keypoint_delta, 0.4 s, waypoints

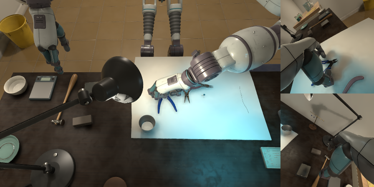R -296 487 430, 0 100 0, -3 0 -100, 56, tips 22 6 153, 22 110 155, 9 54 93. L 77 726 399, -3 100 0, 99 3 10, 29, tips 24 -24 134, 25 -92 135, 8 -55 93. Camera 741, -4 87 50, 100 5 0

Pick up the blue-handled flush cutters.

R500500500500500504500500495t500500500i500501500m500499500 L500508499505500501496500500t500500500i500500500m500500500
